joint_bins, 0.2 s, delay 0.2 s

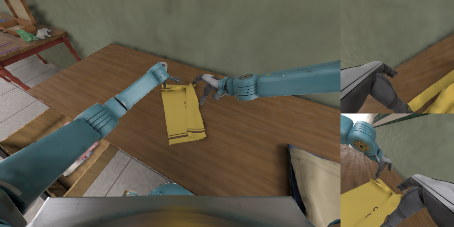R joints 117 45 -132 113 15 -27 114, 567 -133 897, 18 36 -92, 93 23 27, 96, tips 15 -12 123, 21 104 125, 4 106 126. L joints 66 1 -52 59 -2 -57 55, 729 34 861, 36 -1 -93, -93 -3 -36, 96, tips 16 13 123, 21 -104 125, 4 -106 125. Torso joints 246. Base. Head 0 55. Camera 166 0 1289, 57 0 -82, 0 -100 0

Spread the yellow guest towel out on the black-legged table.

125 127 135 132 143 118 123 255 128 128 128 128 128 128 128 128 128 119 135 133 158 134 109 132 255 128 128 128 128 128 128 128 128 128 128 128 128 128 128 128
